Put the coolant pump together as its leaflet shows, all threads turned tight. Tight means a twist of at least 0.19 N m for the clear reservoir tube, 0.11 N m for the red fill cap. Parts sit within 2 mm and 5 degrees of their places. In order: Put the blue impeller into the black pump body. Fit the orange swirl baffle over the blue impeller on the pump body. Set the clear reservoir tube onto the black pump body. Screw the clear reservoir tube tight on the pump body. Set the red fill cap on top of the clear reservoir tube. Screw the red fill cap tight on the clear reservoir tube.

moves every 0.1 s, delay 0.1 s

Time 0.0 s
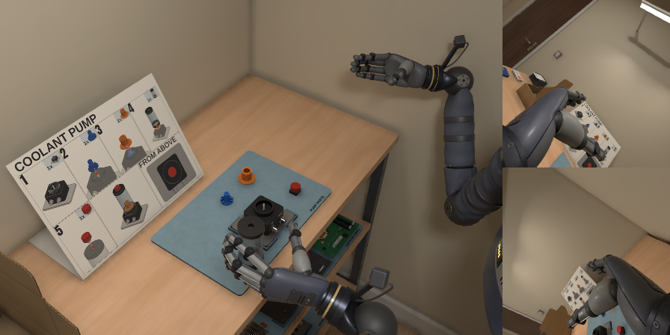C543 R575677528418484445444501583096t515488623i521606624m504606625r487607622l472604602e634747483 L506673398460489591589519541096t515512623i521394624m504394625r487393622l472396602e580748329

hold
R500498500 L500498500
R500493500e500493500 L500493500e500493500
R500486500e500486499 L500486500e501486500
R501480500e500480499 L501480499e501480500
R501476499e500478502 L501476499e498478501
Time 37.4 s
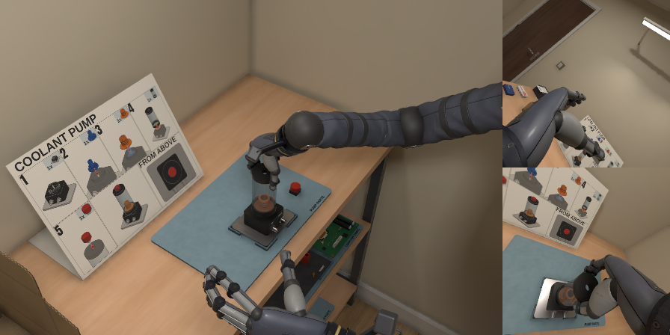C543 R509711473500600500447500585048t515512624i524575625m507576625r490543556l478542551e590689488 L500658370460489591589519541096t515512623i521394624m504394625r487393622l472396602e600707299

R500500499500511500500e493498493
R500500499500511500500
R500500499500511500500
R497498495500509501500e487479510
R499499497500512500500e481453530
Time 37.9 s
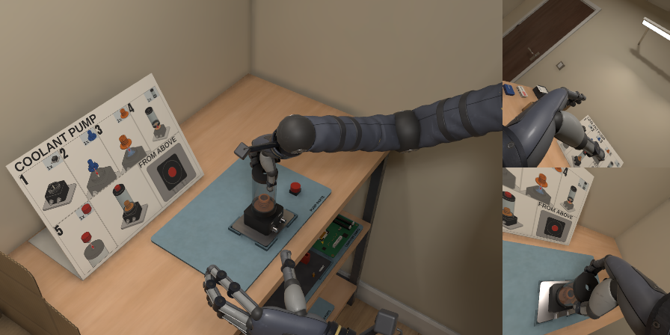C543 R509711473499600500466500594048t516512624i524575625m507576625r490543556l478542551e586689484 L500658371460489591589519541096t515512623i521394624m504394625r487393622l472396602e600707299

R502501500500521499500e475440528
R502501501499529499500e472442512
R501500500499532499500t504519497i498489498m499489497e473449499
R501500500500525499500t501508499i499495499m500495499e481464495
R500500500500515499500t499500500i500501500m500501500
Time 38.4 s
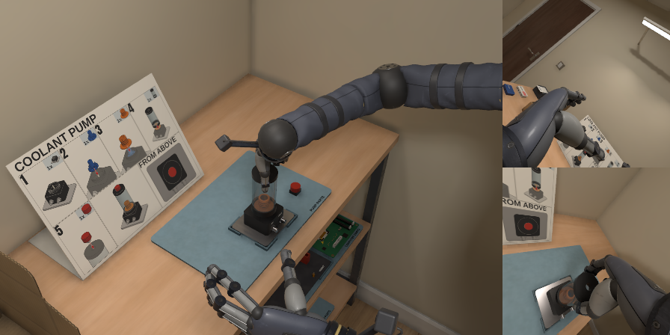C543 R509711473499600500505500600048t515513624i524576626m507577625r490543556l478542551e574663493 L500658371460489591589519541096t515512623i521394624m504394625r487393622l472396602e600707299

R500500499499507500500t499498500i500502500m500502500e495494496
R500500500499501500500t500497500i500503500m500503500
R500500500500482500500t500496500i500503500m500503500e505486514
R500500500500460500500t500495500i500508500m500507500r500498503l501498502
R500499500500448500500t501498500r500497504l500499502e523482536
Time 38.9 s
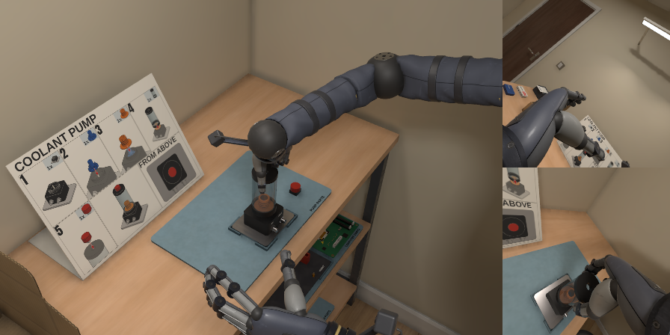C543 R509711473500600500509500600056t514509624i524580626m507581626r490543556l478542551e572656494 L500658370460489591589519541096t515512623i521394624m504394625r487393622l472396602e600707299

R501500500500445500500i500504500m500503500r500498506l500499504
R500500500500445500500l500499503
R499500500500445500500t500501500l501498504
R499499499499445500500r500500502l501499504
R500499499499445500500r500500502l501499503
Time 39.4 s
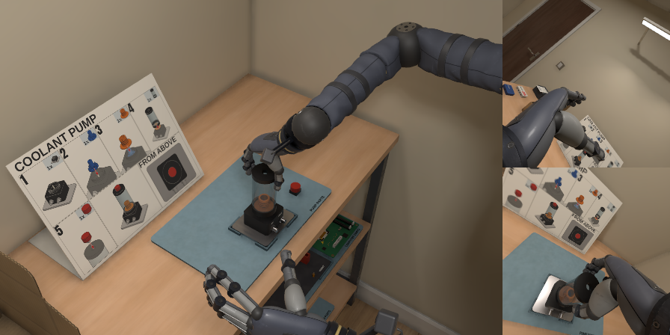C543 R509711473500600500429500570064t515507624i524586626m507586626r490540562l478540555e587649512 L500658371460489591589519541096t515512623i521394624m504394625r487393622l472396602e600707299

R500499500499450500500r500500502
R499499500499456501500r500500502l500500501e516491511
R499499500499460501500
R499500500500463500500
R499500500500465500500
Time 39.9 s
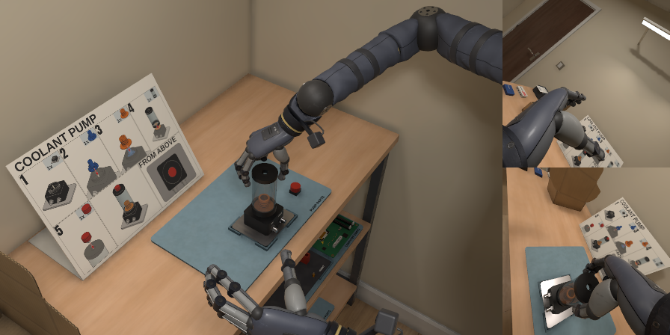C543 R509711472501600500402501480063t515508624i524586626m507586626r490540565l478539559e598645520 L500658371460489591589519541096t515512623i521394624m504394625r487393622l472396602e600707299

R499499500500466500500
R500500500499465500500
R500500499499462501500e491519491
R500500499499460501500
R501500499500455500500
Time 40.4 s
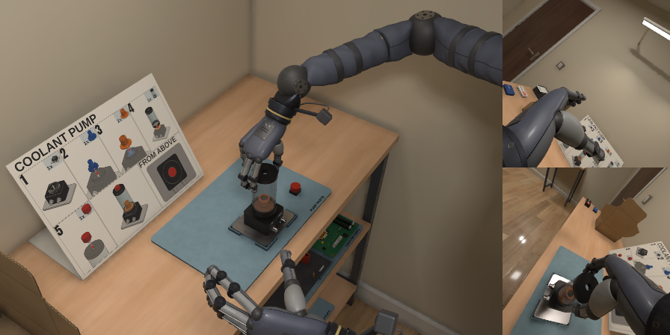C543 R509711472500600500434500425063t515508624i524586626m507586626r490540566l478539559e596649518 L500658370460489591589519541096t515512623i521394624m504394625r487393622l472396602e600707299

R501500499501449500500
R501500499500445500500
R501500500500444500500t500504500i500497500m500496500
R501500500501444500500t500505500i500496500m500495500
R501499500501447500500t500505500i500496500m500495500
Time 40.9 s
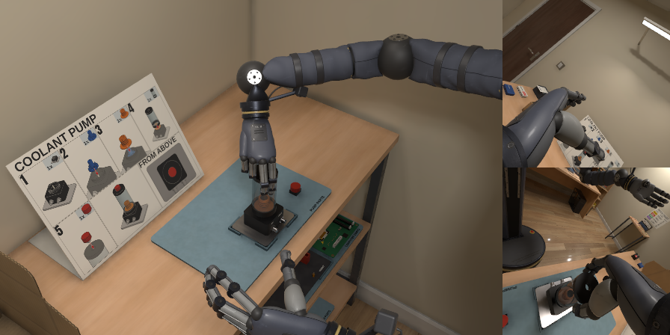C543 R509711472500600499520499402061t515508624i524585626m507585626r490540566l478539559e577653501 L500658371460489591589519541096t515512623i521394624m504394625r487393622l472396602e600707299

R501498500501465499500t500499500i500495500m500494500
Ri500495500m500494500
R500500501502497500500t499500500i500495500m500494500
Ri500495500m500494500
R500500501i500494500m500499500
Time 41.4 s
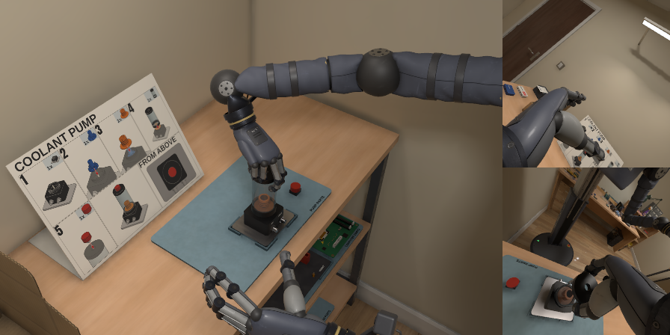C543 R509711472500600499566499425053t516509624i524578626m507576626r490540566l478539559e566651486 L500658370460489591589519541096t515512623i521394624m504394625r487393622l472396602e600707299

Ri500499500m500498499
Rt500510499i499497499m500495498r500500499l501500499
Rt500518498i499493498m499491497r500500497l501500497
R500500501500502500500t501523497i499489498m499488497
R499500501500520500500r500500497l501500497e514501522
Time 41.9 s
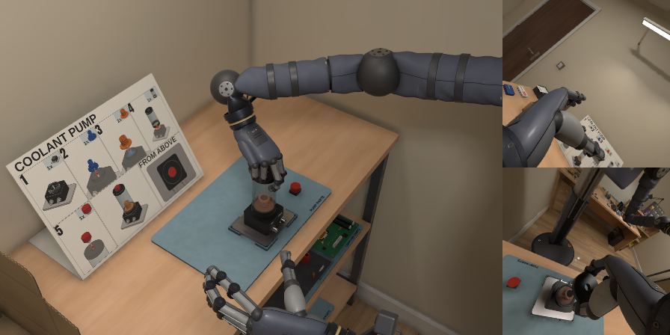C543 R509711472500600500566500425050t516510624i524576625m507575625r490540565l479539559e566651486 L500658370460489591589519541096t515512623i521394624m504394625r487393622l472396602e600707299

R499500500500541501500t501522497i499487498m500486496r500500497l501501497
R499500501500552501500
R499500501500555500500r500500497l500500498e545505549
R499500501500556500500t501523497i498488498r500501497l500500498
R499500501500555501500
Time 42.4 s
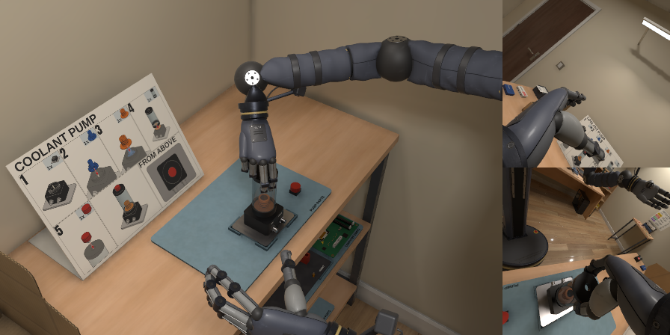C543 R509711472500600501504501400048t515511624i525575625m506575625r490540560l479540554e581654505 L500658371460489591589519541096t515512623i521394624m504394625r487393622l472396602e600707299

R500500501499549501500e536493529
R500500501499543501500t502523497r500501498l500501499
R500500501500540500500
R500500501500539500500
R501500500500537500500t503523497r499501499l500501499
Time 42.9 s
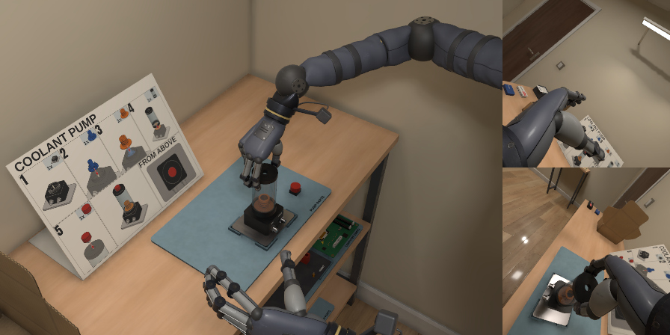C543 R508711472500600500432501427048t514511624i524574625m506575625r490541557l479540552e597650518 L500658370460489591589519541096t515512623i521394624m504394625r487393622l472396602e600707299

R501501500500537500500
R501501500500538500500
R501500500500540500500
R501500500501543500500
R501501499501549500500
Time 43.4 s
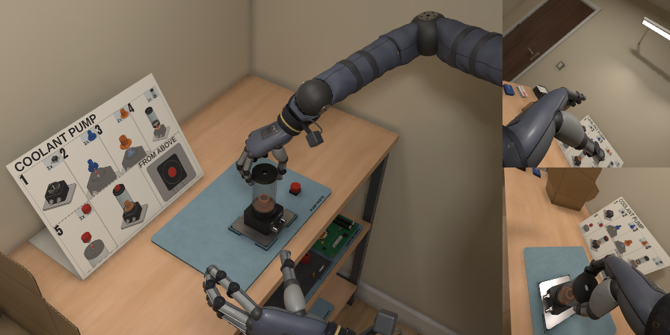C543 R508711473501600499400500495048t515511624i524575625m506575625r490542556l478542551e598649519 L500658371460489591589519541096t515512623i521394624m504394625r487393622l472396602e600707299

R501500499501554500500
R501500499501555500500
R501500499501555500500e465511468
R501500499500555500500t504523497m500487497r500501500
R501500498500555499500
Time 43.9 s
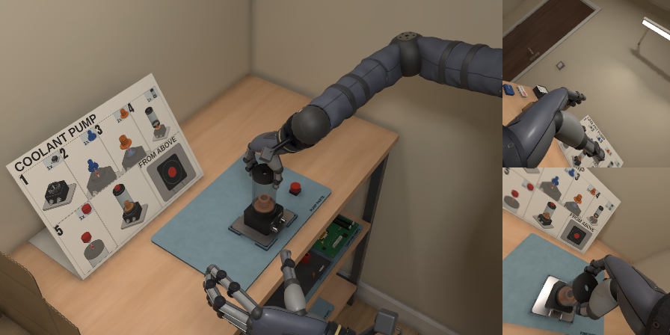C543 R509711474499600500438500578048t514511624i524574625m506575625r490542556l478542551e585656508 L500658371460489591589519541096t515512623i521394624m504394625r487393622l472396602e600707299

R501501498500555499500e467501461
R501501497501546499500t502513499i499494499m500493498e472487469
R500500497501528499500t500501500i500499500m500499500e482486481
R499500498500512499500t500498500i500501500m500501500r500499500
Rt500497500i500502500m500502500
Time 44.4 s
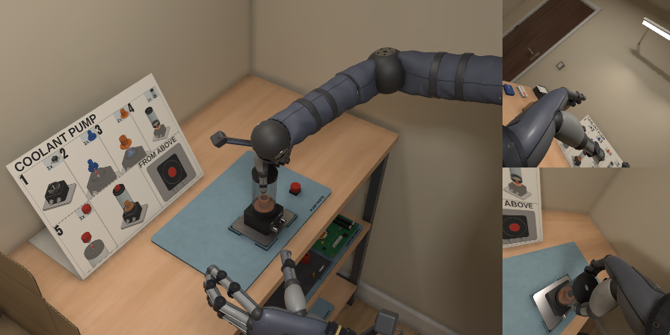C543 R509711474499600501516499599050t514511624i524575626m506576626r490543556l478542551e571655493 L500658370460489591589519541096t515512623i521394624m504394625r487393622l472396602e600707299

R500500498499490499500t501496500i500503500m500503500
R499500499500469499500t501494500i500510500m500509500r500500502l500499501
R499500500500452500500t501498500i500510500m500509499r500500504l500499504e521487532
R500500500500446500500t500501500i500506500m500506499r500499503l500499503
R501500500499445500500t500503500m500501500r500499506l501499505
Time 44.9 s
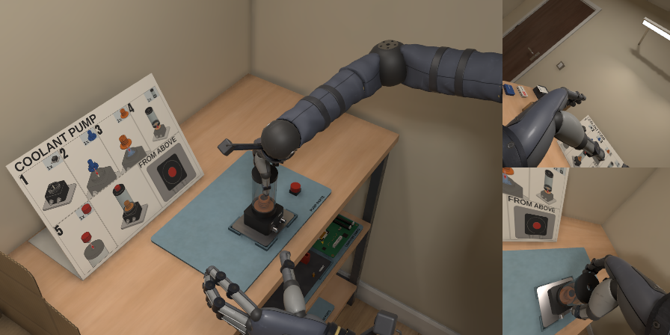C543 R508712473500600500480500598065t515505624i524585626m506585626r490542558l478541553e575652499 L500658370460489591589519541096t515512623i521394624m504394625r487393622l472396602e600707299

R500500500499445500500i500499500m500499500e533489534
R499499499500445500500r500499505l500500503
R500499499500444500500r500500502l500500502e533488527
R500500499499447500500r500500502
R500499500499454501500
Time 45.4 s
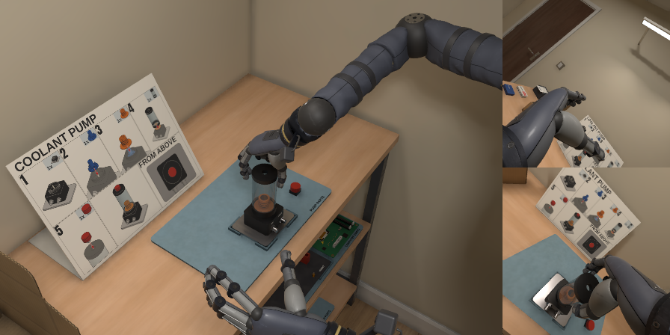C543 R508712473501600501410500544063t515507624i524586626m506586625r490540565l478540558e592646516 L500658370460489591589519541096t515512623i521394624m504394625r487393622l472396602e600707299

R500500500499459500500l501500501
R499500500499462500500e505491504
R498499500499465500500l501499501
R499499500500467501500
R500499500500466501500
